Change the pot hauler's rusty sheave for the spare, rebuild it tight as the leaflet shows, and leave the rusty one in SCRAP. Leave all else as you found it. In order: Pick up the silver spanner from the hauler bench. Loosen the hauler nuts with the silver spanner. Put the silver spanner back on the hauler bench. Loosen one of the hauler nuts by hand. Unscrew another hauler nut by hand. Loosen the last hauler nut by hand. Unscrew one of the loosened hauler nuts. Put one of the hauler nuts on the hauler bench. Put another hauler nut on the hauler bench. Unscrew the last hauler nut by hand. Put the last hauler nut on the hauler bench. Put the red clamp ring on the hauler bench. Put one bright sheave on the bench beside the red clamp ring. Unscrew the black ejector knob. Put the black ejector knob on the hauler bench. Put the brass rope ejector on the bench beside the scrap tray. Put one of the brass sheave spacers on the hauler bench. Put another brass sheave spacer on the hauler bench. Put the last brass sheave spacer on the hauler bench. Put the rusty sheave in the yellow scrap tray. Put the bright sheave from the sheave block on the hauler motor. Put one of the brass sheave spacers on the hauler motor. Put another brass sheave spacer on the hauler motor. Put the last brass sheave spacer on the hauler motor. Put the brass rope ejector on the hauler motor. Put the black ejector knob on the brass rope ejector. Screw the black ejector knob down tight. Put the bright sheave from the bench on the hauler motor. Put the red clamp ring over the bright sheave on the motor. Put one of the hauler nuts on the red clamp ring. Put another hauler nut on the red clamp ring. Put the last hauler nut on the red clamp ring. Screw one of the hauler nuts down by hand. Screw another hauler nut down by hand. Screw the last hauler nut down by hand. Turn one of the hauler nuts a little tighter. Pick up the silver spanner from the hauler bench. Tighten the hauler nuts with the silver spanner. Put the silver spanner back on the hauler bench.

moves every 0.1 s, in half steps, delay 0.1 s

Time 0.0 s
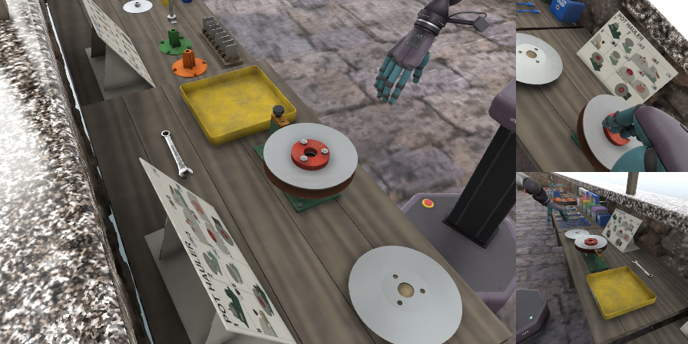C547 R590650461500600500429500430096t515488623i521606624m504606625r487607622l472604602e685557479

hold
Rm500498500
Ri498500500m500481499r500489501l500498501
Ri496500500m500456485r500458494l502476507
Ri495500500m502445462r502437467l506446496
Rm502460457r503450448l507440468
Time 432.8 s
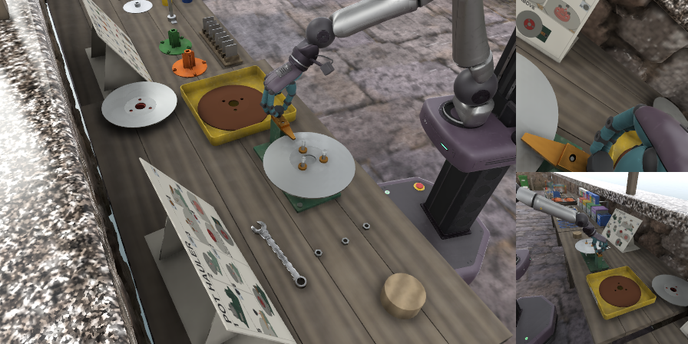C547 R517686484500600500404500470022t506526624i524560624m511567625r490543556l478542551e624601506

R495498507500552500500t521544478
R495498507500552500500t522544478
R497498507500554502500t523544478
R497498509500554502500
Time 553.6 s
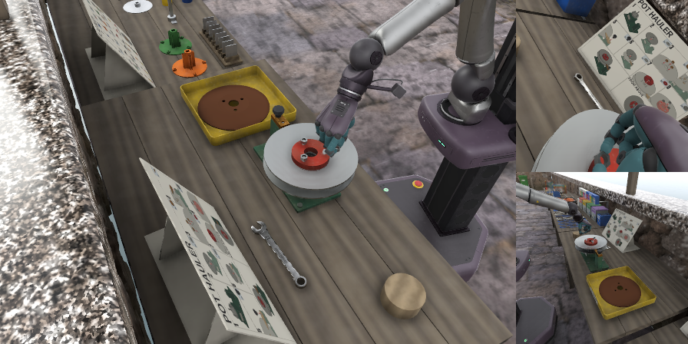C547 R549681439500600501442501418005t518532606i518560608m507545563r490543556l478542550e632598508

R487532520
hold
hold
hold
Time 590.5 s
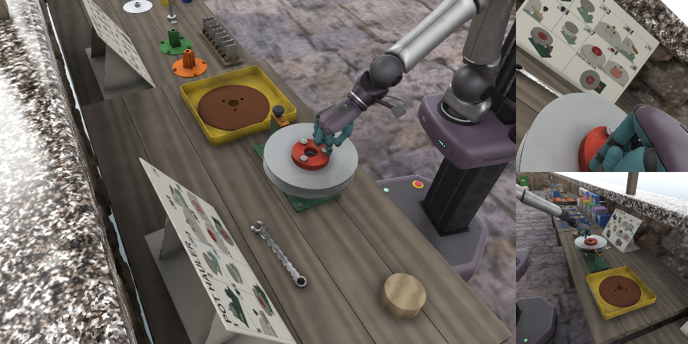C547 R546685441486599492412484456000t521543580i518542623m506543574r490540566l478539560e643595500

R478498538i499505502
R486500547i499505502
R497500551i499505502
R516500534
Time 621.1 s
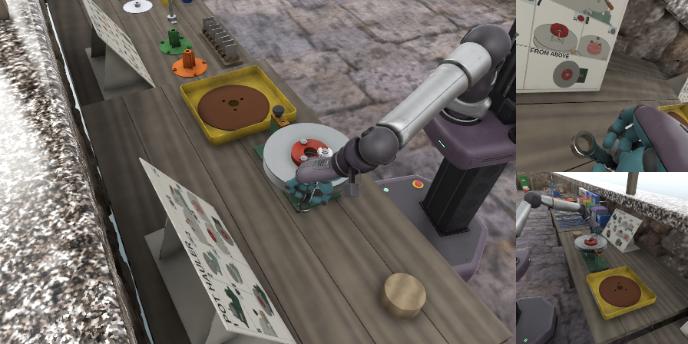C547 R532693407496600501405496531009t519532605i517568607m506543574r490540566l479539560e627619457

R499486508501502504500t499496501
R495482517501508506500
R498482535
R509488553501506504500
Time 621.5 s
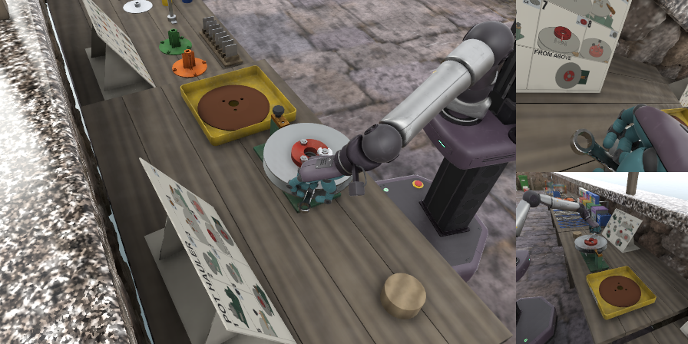C547 R533691408495600502405495529014t518527606i517568607m506543574r490540566l479539560e628618458

R518492570
R525498577
R522502571
R518508558
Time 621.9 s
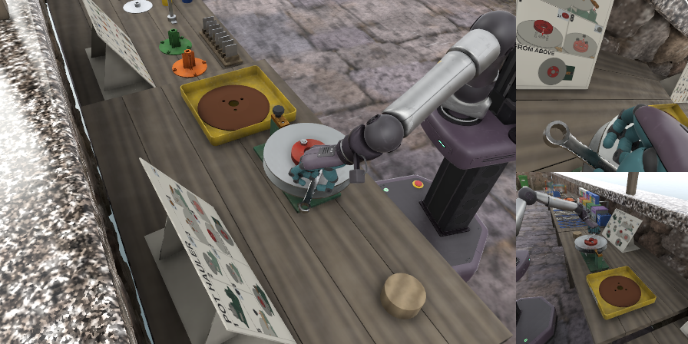C547 R535690418493600502405493532014t518527606i517568607m506543574r490540566l479539560e633612464

R513510538
hold
hold
hold
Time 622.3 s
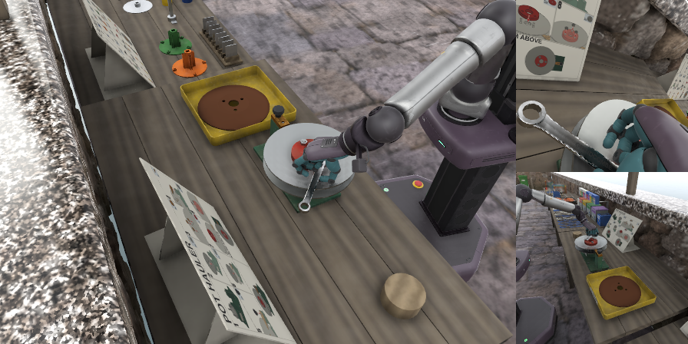C547 R537691423494600502405493532014t518527606i517568607m506543574r490540566l479539560e635610466

hold
hold
Rt500505500i500495500
hold
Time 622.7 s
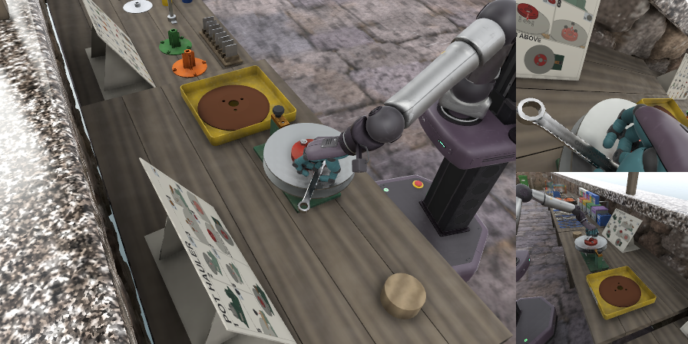C547 R537692424494600502405493532014t518527606i517568607m506543574r490540566l479539560e635610466

Rt500501500i501495500
Rt500498500i501495500
Ri501495500
Ri500495500
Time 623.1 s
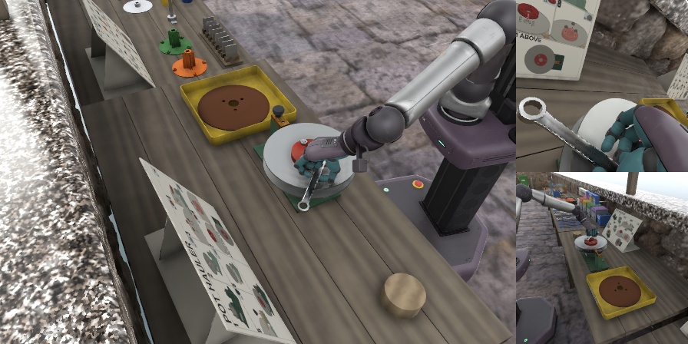C547 R537692423494600502405493532009t518528606i518562608m506543574r490540566l479539560e635610466

Ri500495500
R502498502i500495500
Rt500502499i500499499
Rt500505499i501498498m500500498r500500498l500500498
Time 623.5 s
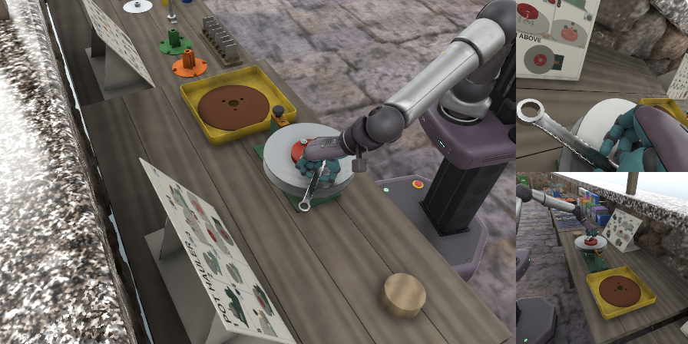C547 R537691424494600502405493532008t518527607i518557608m506543574r490540566l479539560e635610466

Rt500507498i501496497m500500497r500500497l501500497
Rt500505498m500500497r500500497
Rt500504498i501493497m500500497r500500497l501501497
Ri501493497m500500497r500500497
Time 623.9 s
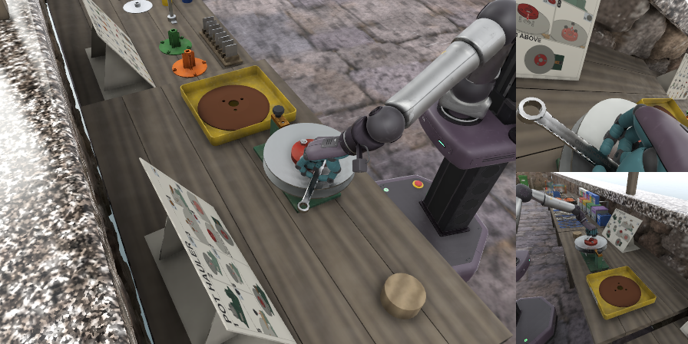C547 R537691423494600502405493532005t518531607i519558608m507543571r490540563l479539557e635610466

Rm500500497r500500497l500500498
Rm500500497r500500497l500500498
hold
Rm500500497r500501497l500501498
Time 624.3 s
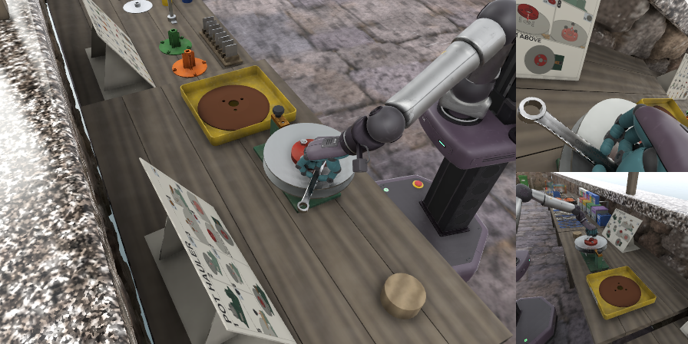C547 R537691423494600502405493532005t518531607i518558608m507544566r491540558l479540553e635610466

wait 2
R502496502500498500500m500501498r499501499l500501499
R504494501500496500500
R504492497500494500500
R505492493m500501499r500502499
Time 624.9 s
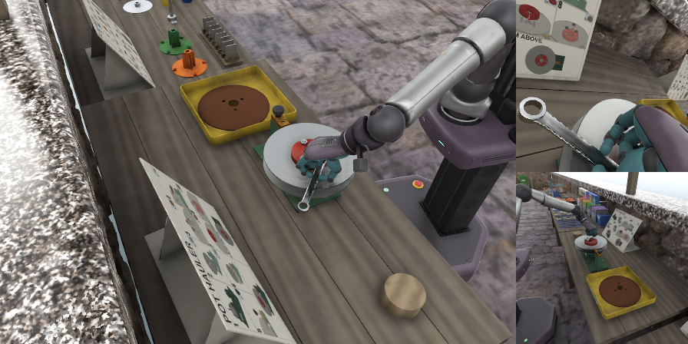C547 R537691423494600502405493530005t518531607i518558608m507545563r490542556l478541551e635609466

R504494485500496500500
R503492479t499501499i501494497m500500501r500501501
R502486475
R500474478m500499502r500499502l501499501
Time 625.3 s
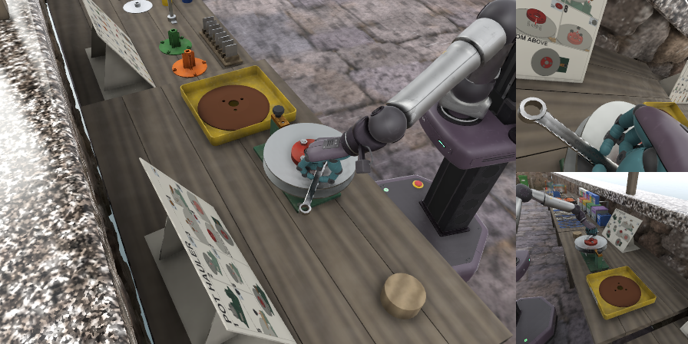C547 R538690421494600502404493529005t518531607i518558609m507545564r490543557l478542551e635610465

R501450484500498500500
R505432491500492500500
R510436500498480500500m500500502r500500501l500500501
R518456509498466500500
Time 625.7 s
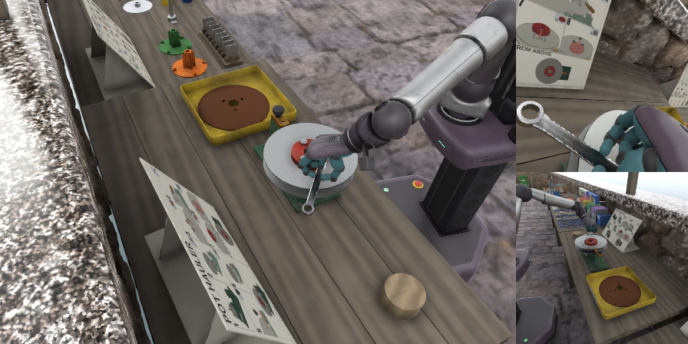C547 R538684418494600502404493527005t518531607i518558609m507544565r490542558l479541552e635609466

R522478512498456500500
R525490514498452500500
R524496512498450498500
R524498512498450498500
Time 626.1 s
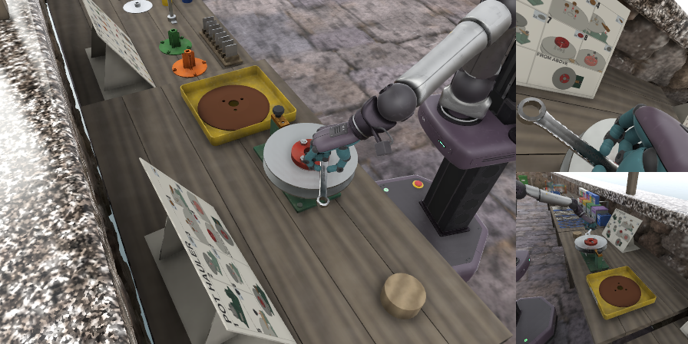C547 R541680419493600500400493505005t518531607i518558609m507544566r490542559l478541553e638604474

R525498514500448498500
R525498514500448500500
R527498514498448500500
R524496512498450498500
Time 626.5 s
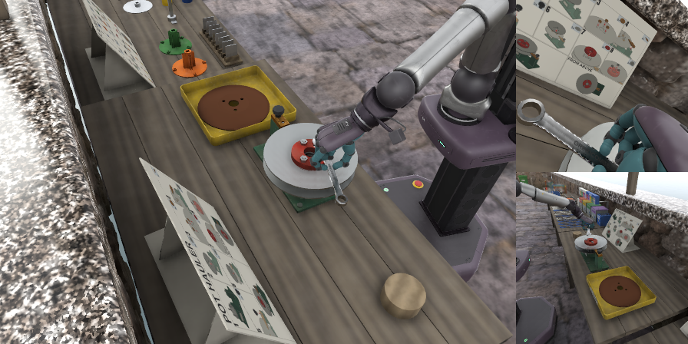C547 R544680421495600498403494478005t518531607i518558609m507544566r490542559l478541553e639600483

R524496512498450498500
R524496512498450498500
R524496512498448500500
R525498514498448500500
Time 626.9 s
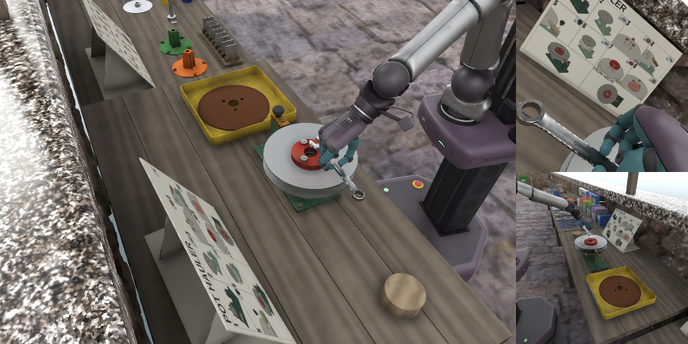C547 R548680422496600496412495453005t518531607i518558609m507544566r490542559l478541553e638598491

R524496512498448500500
R525498514498450498500
R524496512498448498500
R524498512498448498500
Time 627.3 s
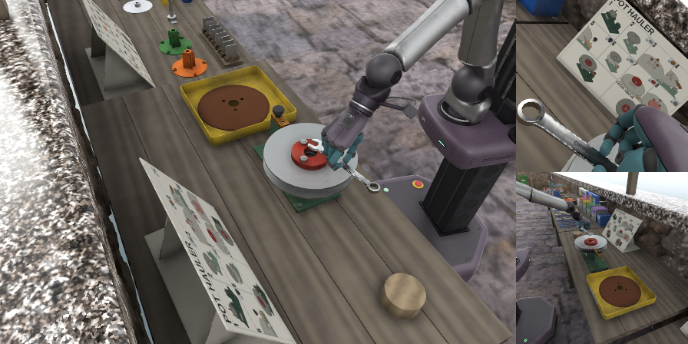C547 R552680424498600494428494431005t518531607i518558609m507544566r490542559l478541553e635597499

R524498512498448500500
R524500512498450500500
R522514510498456500500
R518532509498462498500
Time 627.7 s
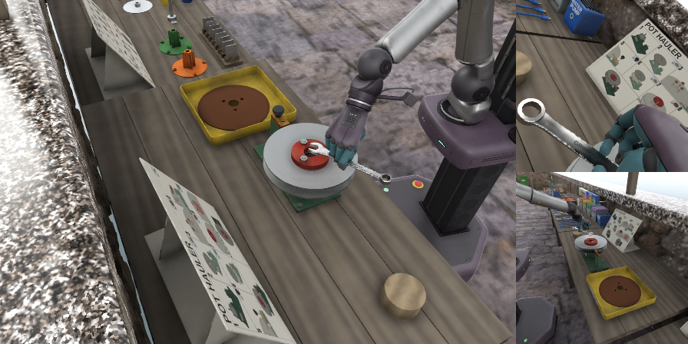C547 R556680425500600493449494414005t518531607i518558609m507544566r490542559l478541553e631598506

R513546506
R507548505500486500500
R505534503
R503518504500498500500
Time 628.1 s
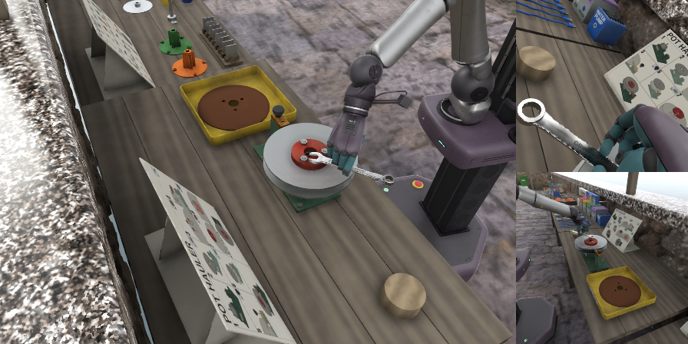C547 R557687426501600493461494408005t518531607i518558609m507544566r490542559l478541553e626600509

hold
hold
hold
R500498502
R500502500504502501500
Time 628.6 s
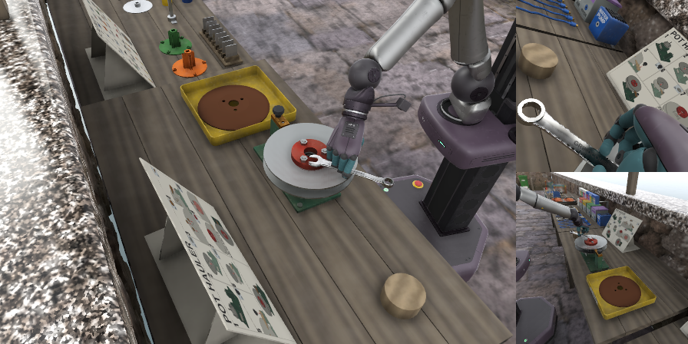C547 R557689426501600493462494408005t518531607i518558609m507544566r490542559l478541553e624601510

R496504501510504500500
R494504501512504500500
R490502502512504500500
R489500504
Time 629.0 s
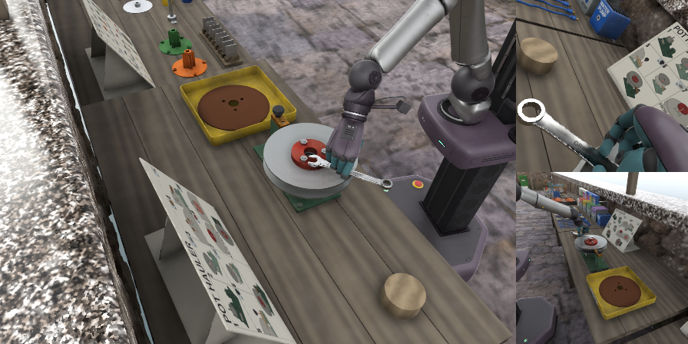C547 R557689426501600497460498408005t518531607i518558609m507544566r490542559l478541553e624601508

R487500504504502501500
R487498504
R485498507500502502500
R485498507500504500500
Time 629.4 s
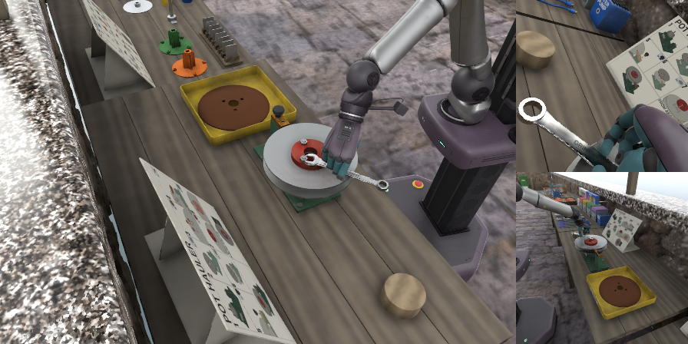C547 R554690426501600500459500409005t518531607i518558609m507544566r490542559l478541553e623601506

R485498507
R485498507
R487498506
R487498506
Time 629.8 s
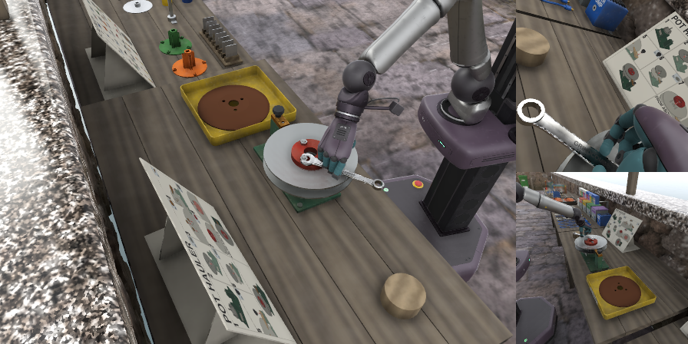C547 R552690427501600500458501409005t518531607i518558609m507544566r490542559l478541553e622602506

hold
hold
hold
Rt498501499
Rt499500499i500498498
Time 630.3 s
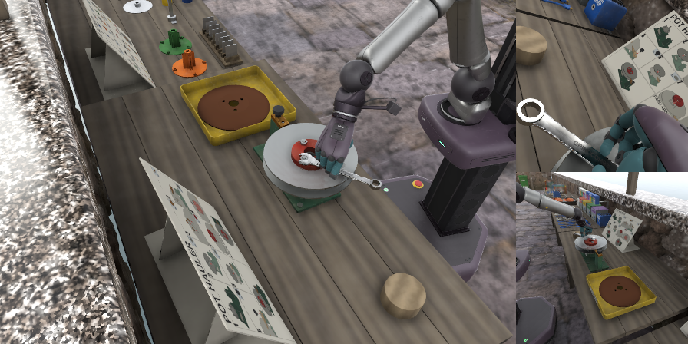C547 R551690427501600500458501409005t518531607i518558609m507544566r490542559l478541553e621602506

Rt500499500i500501500
Rt500498500i500503500
Rt500495501i499505500
Rt500495500i499509500m500500503r500500502l500500502
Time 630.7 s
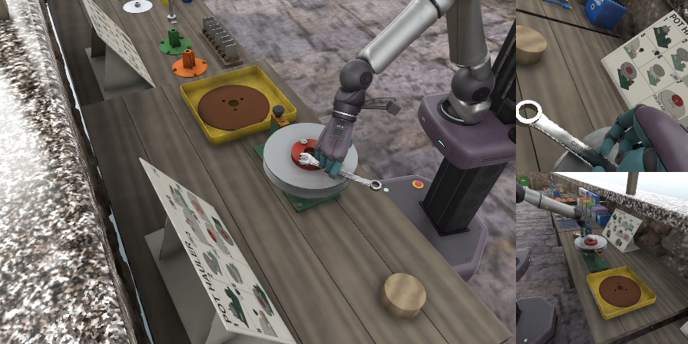C547 R550690428501600500458500409008t518529607i518560609m507544566r490542559l478541553e621602506

Rt499498499m500499505r500499504l500499504
Rm500500505r500499504
Ri500501499m500500504r500498503l501499504
R510498498496502503500t500501500m500500503r500499503
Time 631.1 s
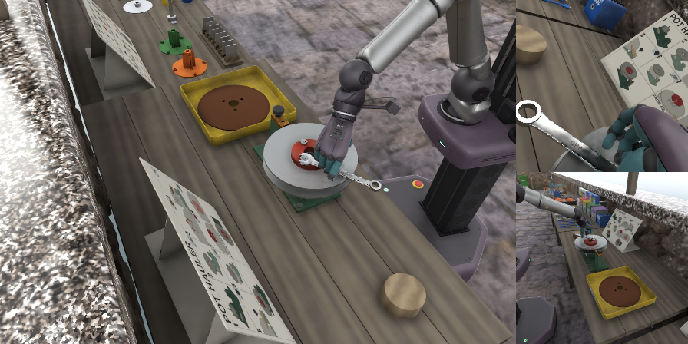C547 R550690428501600500458500409015t517525607i517568609m507544571r490541562l478540557e621602506

R523500492493504505500r500500502
R540500485493506507500r500500502l500500501
R557500476495504505500
R568498470
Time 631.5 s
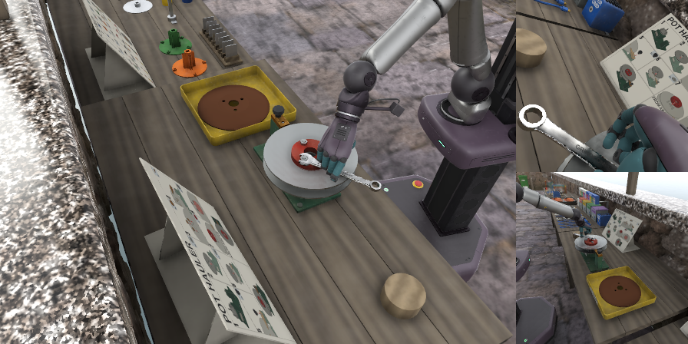C547 R553690426499600498456498410014t517526607i517568608m507544574r490540565l479539559e623601506

R572498467
R562506471500502500500
R547516478
R523518478500510500500
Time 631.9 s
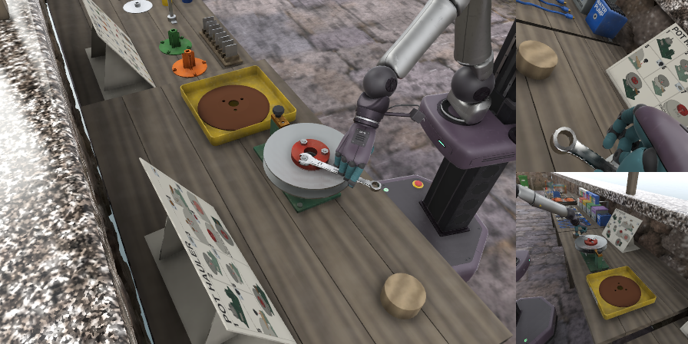C547 R563690421498600497455496411014t517526607i517568608m507544574r490540566l479539560e629599505

R504512475500518500500
R489504469500526500500
R482500465500532500500
R475498462500534500500
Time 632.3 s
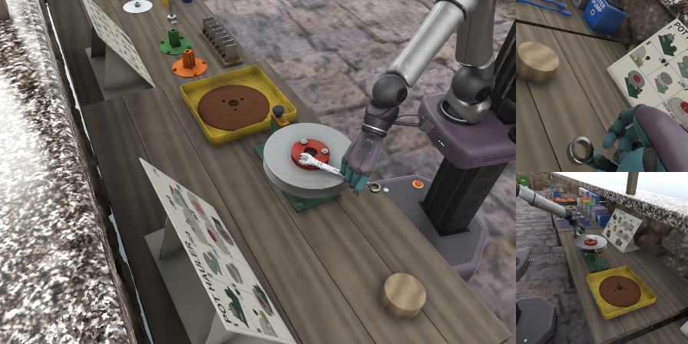C547 R564693417498600497447497415015t517526607i517568608m507544574r490540566l479539560e631599498

R471498462500536500500t500501499
R469498463498536502500
R468498465498536502500
R470496469498532502500t500502499
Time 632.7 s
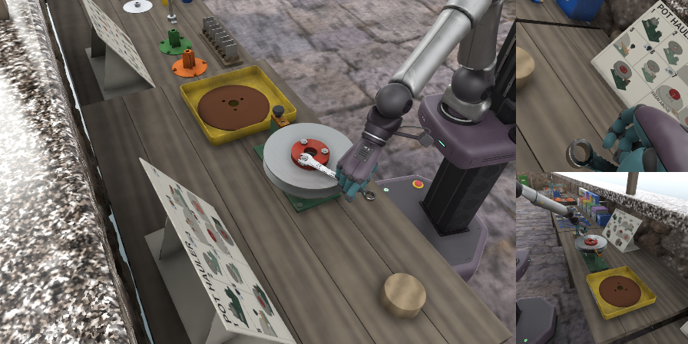C547 R561693412498600498434497425015t517525607i517568608m507544574r490540566l479539560e632600491

R473496472500526502500
R480496481500518502500
Rt501503498
Rt501504498
